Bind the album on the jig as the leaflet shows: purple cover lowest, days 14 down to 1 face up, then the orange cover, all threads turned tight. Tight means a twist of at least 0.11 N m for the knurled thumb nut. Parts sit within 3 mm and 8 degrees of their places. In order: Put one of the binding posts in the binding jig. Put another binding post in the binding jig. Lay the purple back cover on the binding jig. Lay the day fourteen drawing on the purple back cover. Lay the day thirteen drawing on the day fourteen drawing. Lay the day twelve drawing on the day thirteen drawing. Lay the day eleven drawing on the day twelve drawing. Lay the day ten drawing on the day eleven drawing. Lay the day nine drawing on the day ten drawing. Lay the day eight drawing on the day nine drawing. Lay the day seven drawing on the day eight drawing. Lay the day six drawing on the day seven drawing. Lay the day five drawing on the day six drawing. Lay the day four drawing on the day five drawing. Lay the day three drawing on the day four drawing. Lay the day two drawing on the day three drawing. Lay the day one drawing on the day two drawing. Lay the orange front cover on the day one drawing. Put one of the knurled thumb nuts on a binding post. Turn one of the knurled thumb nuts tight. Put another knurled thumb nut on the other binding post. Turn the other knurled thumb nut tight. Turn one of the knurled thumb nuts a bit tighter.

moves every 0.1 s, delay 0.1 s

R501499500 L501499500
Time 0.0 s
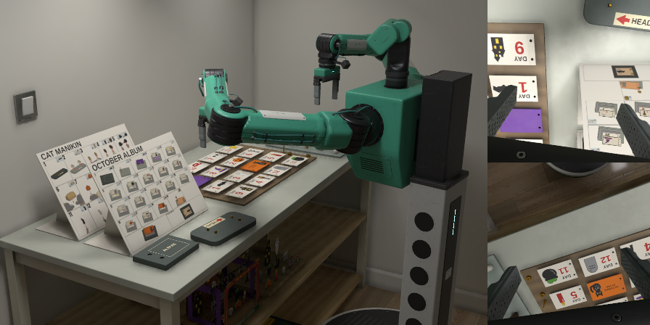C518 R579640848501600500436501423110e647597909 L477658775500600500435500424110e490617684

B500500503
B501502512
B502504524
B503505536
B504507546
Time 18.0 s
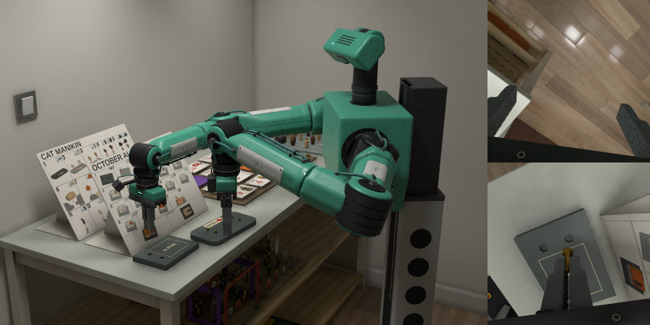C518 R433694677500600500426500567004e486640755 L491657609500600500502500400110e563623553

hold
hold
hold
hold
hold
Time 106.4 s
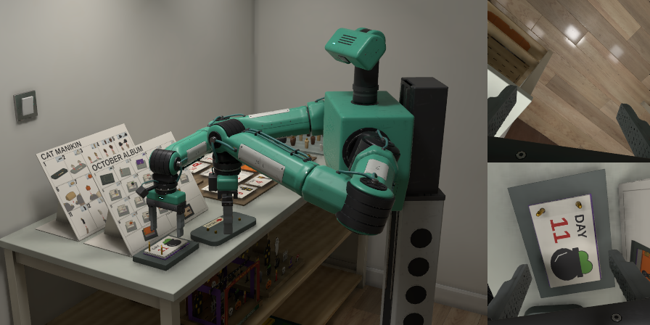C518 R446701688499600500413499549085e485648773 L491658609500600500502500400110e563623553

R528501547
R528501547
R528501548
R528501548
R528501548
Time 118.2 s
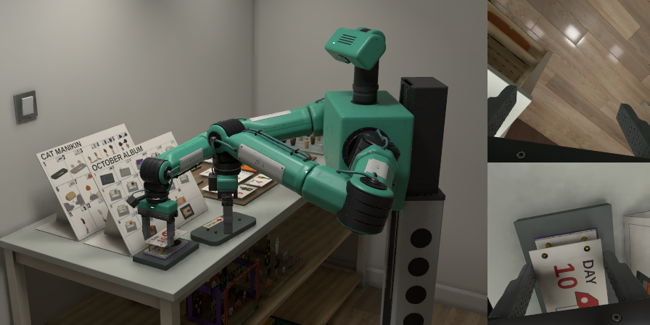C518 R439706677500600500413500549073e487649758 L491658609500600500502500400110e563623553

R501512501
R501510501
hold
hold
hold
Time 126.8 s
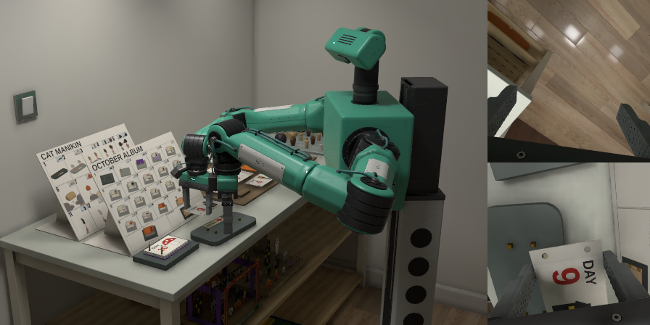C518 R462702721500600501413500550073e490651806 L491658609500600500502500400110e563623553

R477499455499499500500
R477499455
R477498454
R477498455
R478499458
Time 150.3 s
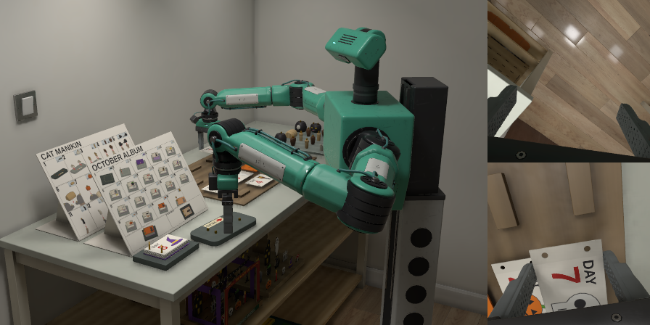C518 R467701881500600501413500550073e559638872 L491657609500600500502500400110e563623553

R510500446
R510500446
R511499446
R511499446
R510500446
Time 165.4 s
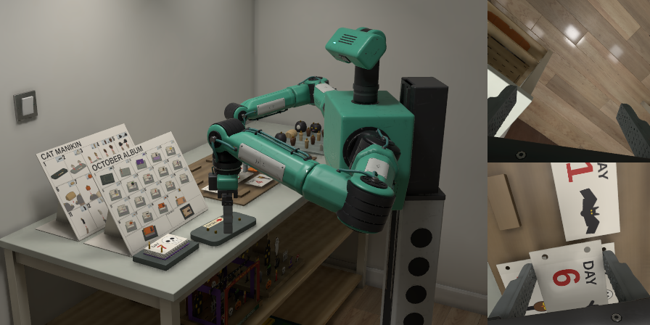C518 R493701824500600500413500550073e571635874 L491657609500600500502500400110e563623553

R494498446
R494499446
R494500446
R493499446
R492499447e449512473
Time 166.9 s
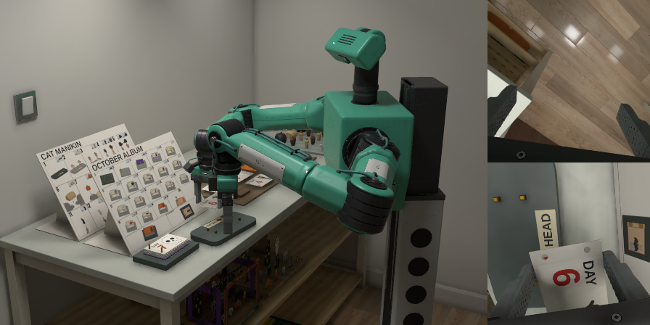C518 R470701733501600500413500550073e496652819 L491658609500600500502500400110e563623553

R475498454
R475498454
R475499453
R474499453
R474498454
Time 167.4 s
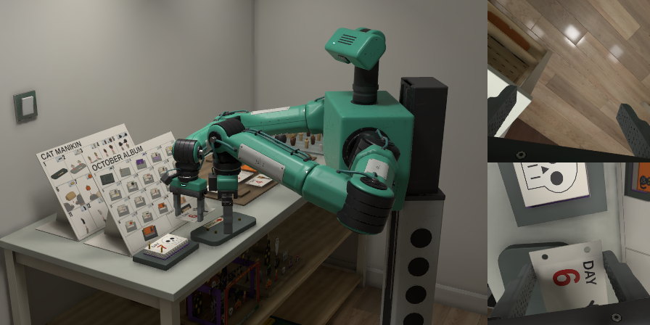C518 R457701709501600501413500550073e488651797 L491658609500600500502500400110e563623553

R475498455
R475499456
R479499463
R484499471
R489499483
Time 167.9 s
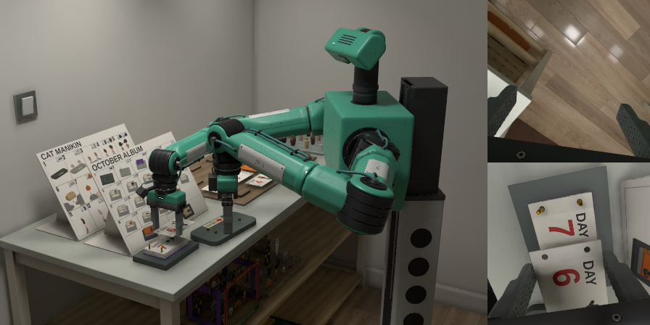C518 R444701684501600501413500550073e485648767 L491658609500600500502500400110e563623553

R494499492
R498499498
hold
hold
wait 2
R501499503
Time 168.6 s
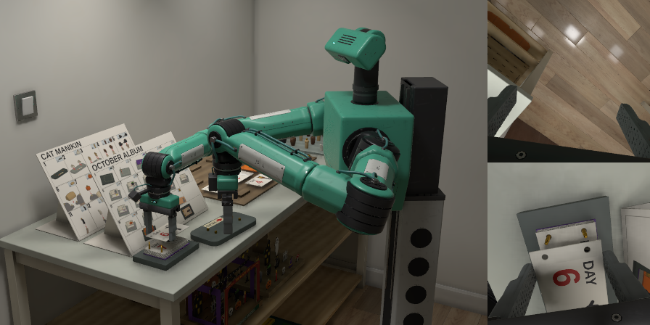C518 R441701678500600500413500550073e486647760 L491658609500600500502500400110e563623553

hold
hold
hold
R498502496
R496504493
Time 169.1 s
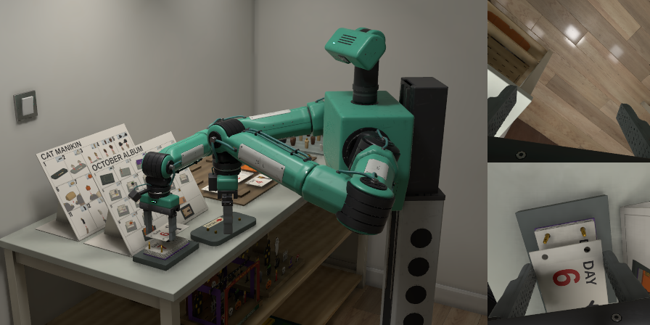C518 R440702678500600500413500550073e486647759 L491658609500600500502500400110e563623553

R498505495
R500505499
R501505501
R501505502
R501507501
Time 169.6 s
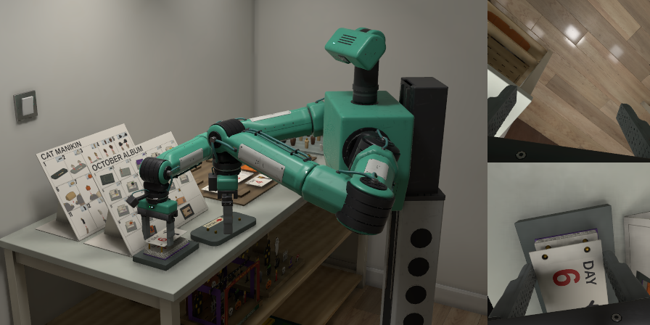C518 R439706677500600500413500550073e486648757 L491658609500600500502500400110e563623553

R501509501
R501508501
R501506501
R501503501
hold
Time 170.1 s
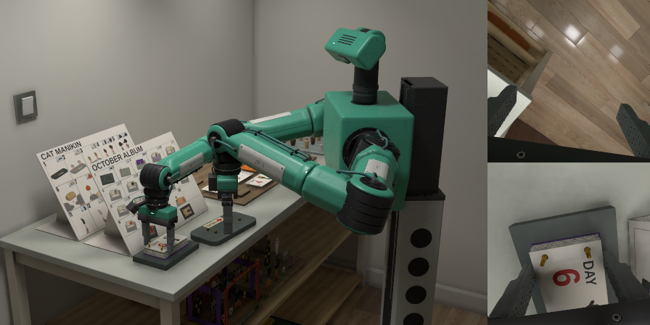C518 R439710677500600500413500550073e487650757 L491658609500600500502500400110e563623553

R501499501
hold
R501499501500500500510
R501499501500500500509
hold
hold
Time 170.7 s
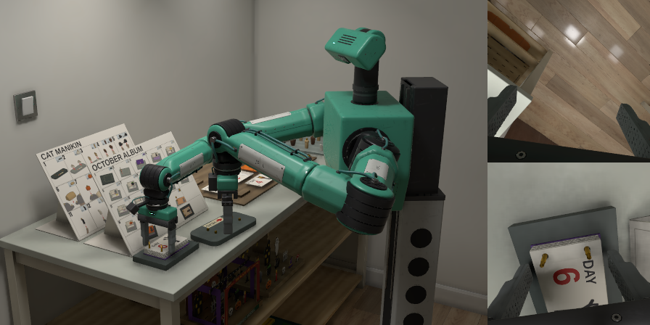C518 R439710677500600500413500550082e487651757 L491658609500600500502500400110e563623553

R501497501
R502488502
R504479505500500500503
R510480518
R518485532
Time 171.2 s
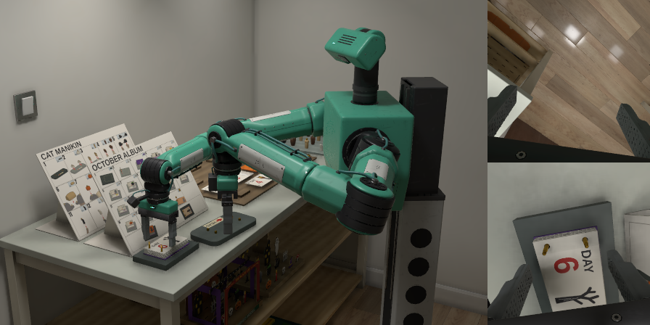C518 R441703680500600500413500549085e486648762 L491658609500600500502500400110e563623553

R523492543
R526497548
R527500549
R527501549
R527501549
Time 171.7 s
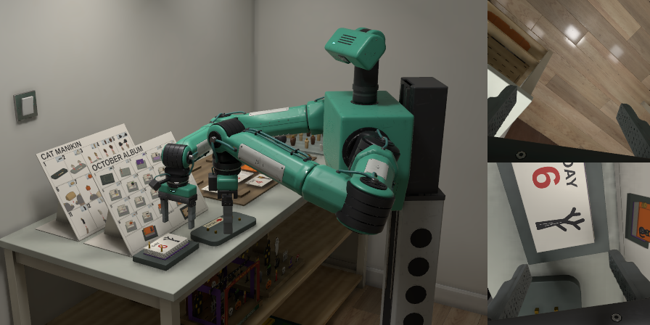C518 R453702702499600500413499549085e486649786 L491658609500600500502500400110e563623553

R527501549
R527501550
R528501550
R528500550
R527500550
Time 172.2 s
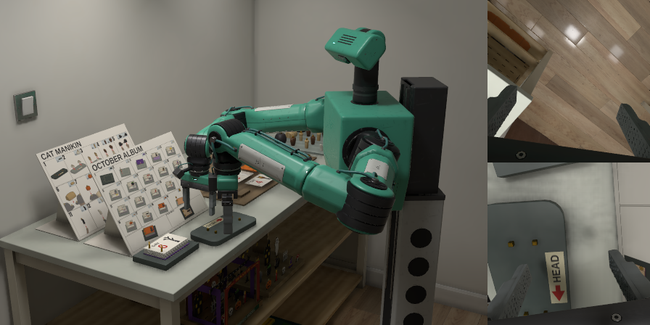C518 R469702732499600500413499550085e497651821 L491658609500600500502500400110e563623553

R526501550
R525501550
R524501551
R523501552
R522501551
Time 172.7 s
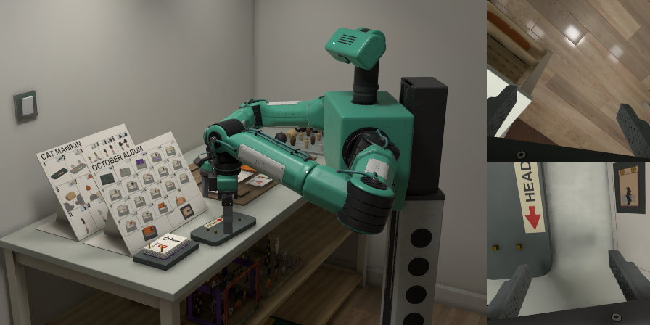C518 R482702759500600500413500549085e515649846 L491658609500600500502500400110e563623553

R521500551
R520500552
R520501552
R519500552
R518500552
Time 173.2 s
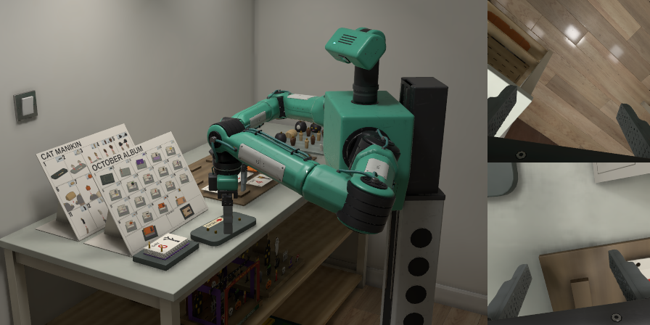C518 R492703788500600500413500550085e543644866 L491657609500600500502500400110e563623553

R517501552
R517500552
R517500552
R517500552
R517500552
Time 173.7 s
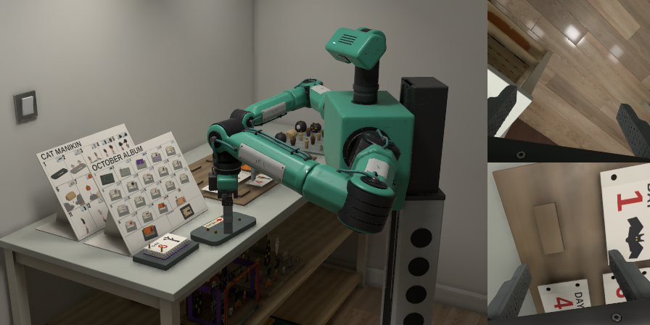C518 R501703817500600500413500550085e573635874 L491657609500600500502500400110e563623553

R517500552
R517500552
R518500552e538489498
R517500552500501501500
R517500552
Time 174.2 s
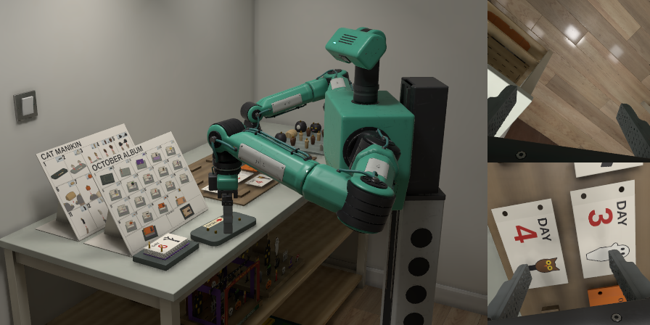C518 R510704846500600499413500550085e597626874 L491657609500600500502500400110e563623553

R518500552501500500500
R517499552
R517500552
R518500551e515497496
R517500551e512500497
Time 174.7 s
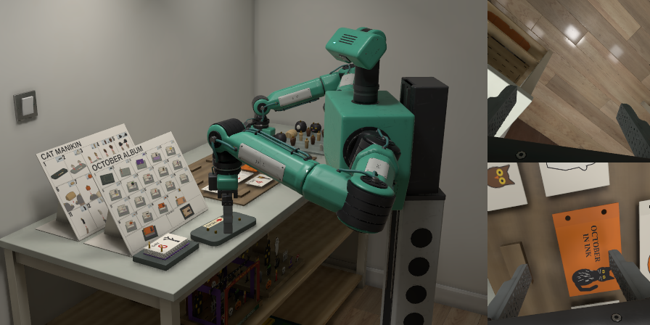C518 R520704875500600500413500550085e609622871 L491657609500600500502500400110e563623553

R516500549e507500498
R514500541
R511499531
R507499519
R504499510
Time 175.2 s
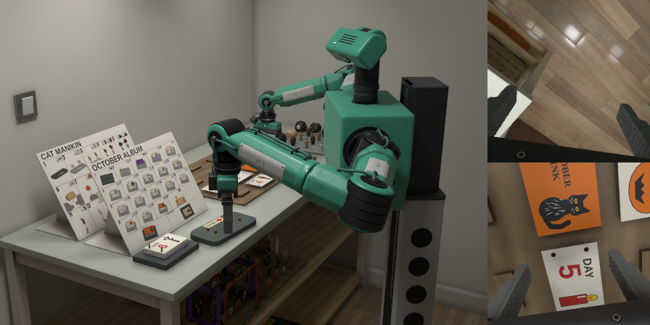C518 R526704895500600500413500550085e611621870 L491657609500600500502500400110e563623553

R502499504
hold
hold
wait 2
R501498498
R501498497
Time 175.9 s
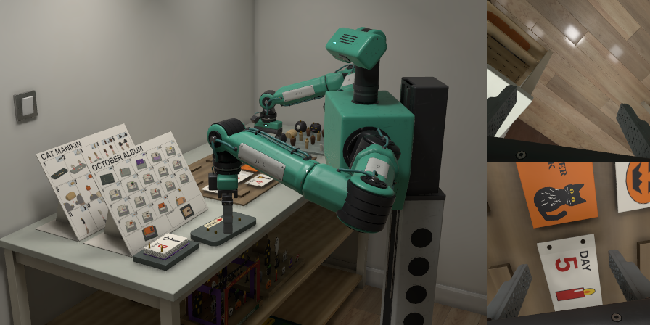C518 R526704896500600500413500550085e611621870 L491657609500600500502500400110e563623553

hold
hold
hold
R502506501
R503513503
R503514503
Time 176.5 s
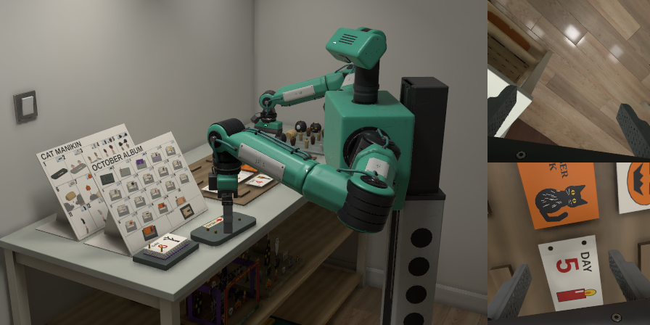C518 R527706896500600500413500550085e611621871 L491657609500600500502500400110e563623553

R503513503
R502511502
R502510500
R501507500
R501504500
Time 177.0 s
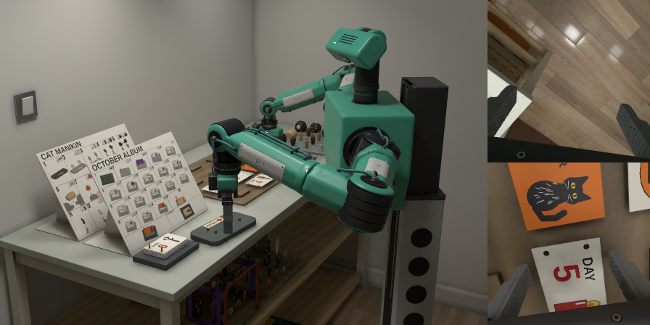C518 R528713897500600500413500550085e609621871 L491657609500600500502500400110e563623553

R501502499
hold
hold
R501499500500500500485
hold
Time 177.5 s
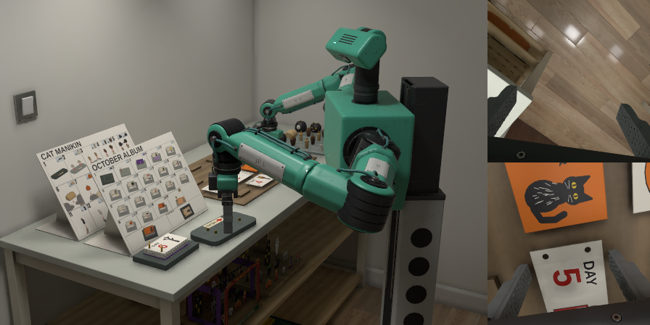C518 R528714897500600500413500550085e609621871 L491657609500600500502500400110e563623553

hold
hold
R500497499
R501489499500500500496e505503499
R501479498
